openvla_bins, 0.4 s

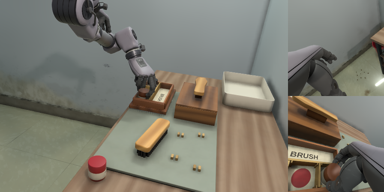R 2 -22 1002, -7 90 42, 70 35 -63, 44, tips 15 16 125, 23 74 126, 5 74 125, -12 43 56, -28 40 51. L -214 -322 1277, -7 90 42, -35 37 -86, 96, tips 15 12 123, 26 -105 124, 5 -106 125, -16 -106 122, -40 -102 103. Base. Camera 479, 7 -90 -42

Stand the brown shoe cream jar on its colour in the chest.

128 128 128 128 128 128 145 128 124 128 129 133 128 128 134 128 128 126 133 128 127 132 128 128 128 128 128 128 255 128 128 128 128 128 128 128 128 128 128 128 128 128 128 128 128 128 128
